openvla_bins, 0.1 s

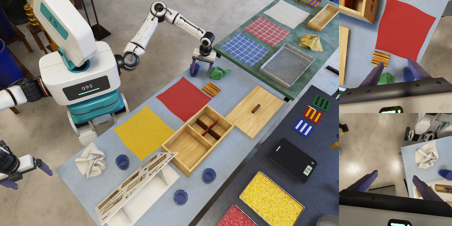R -578 280 946, -4 54 84, 91 -34 25, 128. L 196 -256 1419, -4 54 84, -95 -28 14, 88. Base. Camera 1211, 4 -54 -84

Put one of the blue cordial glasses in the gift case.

128 128 128 128 128 128 255 126 116 136 129 125 124 175 128 128 128
